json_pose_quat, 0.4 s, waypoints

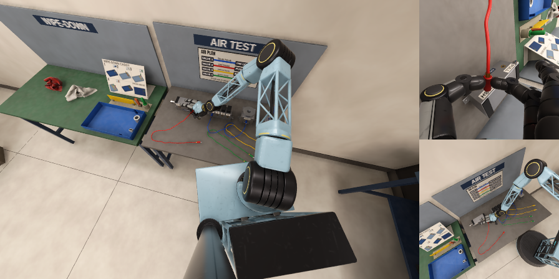R 756 248 127, 40 60 -69, 50 49 71, 8, tips 0 -18 158, 30 94 176, 0 12 160, -30 95 176. Camera 3 195 1093, 45 -6 -89, -13 -99 0
{"arm": {"position": [0.756, 0.248, 0.127], "rotation": [0.088, 0.332, 0.858, 0.382], "gripper": 0.008, "thumb": [0.000, -0.018, 0.158], "index": [0.030, 0.094, 0.176], "middle": [0.000, 0.012, 0.160], "ring": [-0.030, 0.095, 0.176]}}

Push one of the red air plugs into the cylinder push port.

{"arm": {"position": [0.790, 0.254, 0.073], "rotation": [0.159, 0.235, 0.886, 0.366], "gripper": 0.000, "thumb": [0.000, -0.004, 0.148], "middle": [0.000, -0.011, 0.143], "ring": [-0.030, 0.094, 0.177]}}
